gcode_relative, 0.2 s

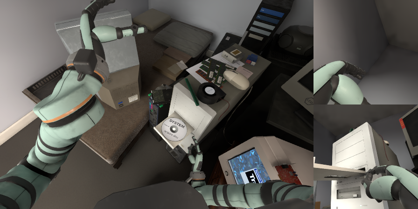R 336 -220 658, 92 32 -22, 38 -68 63, 0, tips 27 66 79, 24 93 102, 5 34 54. L 449 -19 1207, 51 -85 12, -81 -52 -27, 81, tips 13 10 103, 18 -89 104, 3 -89 105. Camera 143 -16 1340, 55 -13 -83, -19 -98 3

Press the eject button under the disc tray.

T1 G91 G1 X1.7 Y0.4 Z-0.3
